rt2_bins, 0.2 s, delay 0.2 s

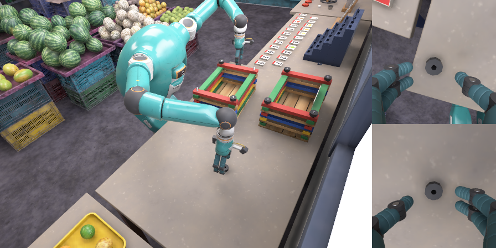R 568 -431 844, 0 -1 -100, -3 -100 1, 59, tips 0 -38 145, 12 37 146, -12 38 146. L 379 332 847, 0 0 -100, 13 -99 0, 59, tips 0 39 145, 12 -38 147, -12 -38 147. Base. Camera 745 -940 1585, -39 61 -69, 89 45 -10

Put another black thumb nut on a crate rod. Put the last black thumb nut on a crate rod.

0 128 128 125 128 129 117 209 128 133 128 128 122 128 128 121 128 129 128 124 128 128 120 193 128 127 128 128 128 128 128 128 128 128 128 128
